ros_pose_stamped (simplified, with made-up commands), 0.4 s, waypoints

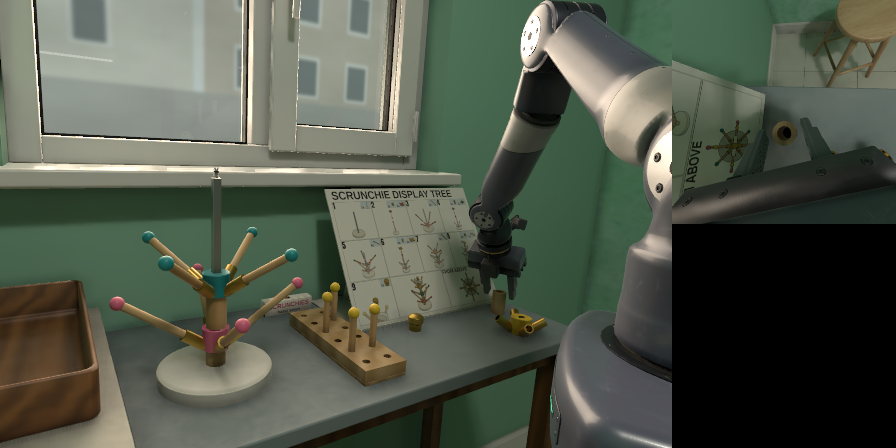R 311 -536 53, -9 -49 -87, -98 17 0, 46. Camera 178 499 357, 47 -87 -17, -87 -48 5
pose: {position: {x: 0.3105, y: -0.5357, z: 0.0535}, orientation: {x: 0.622, y: -0.740, z: 0.164, w: 0.197}}
gripper: {position: 0.0456}

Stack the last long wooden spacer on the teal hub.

pose: {position: {x: 0.3103, y: -0.5388, z: 0.0376}, orientation: {x: 0.622, y: -0.740, z: 0.164, w: 0.197}}
